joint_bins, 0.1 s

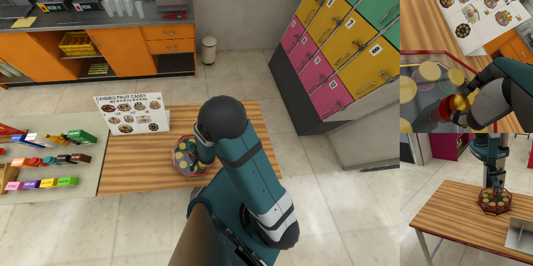R joints -78 46 137 -40 0, 130 397 126, 0 0 -100, 21 98 0, 19, tips 15 24 125, 15 70 126, 6 45 70. Torso joints 819. Base. Head 40 66. Camera -15 212 927, 31 26 -91, 64 -77 0

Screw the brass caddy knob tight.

128 128 128 128 128 56 124 129 128 132 127 128 128 128 128 128 128 128 128 128 128
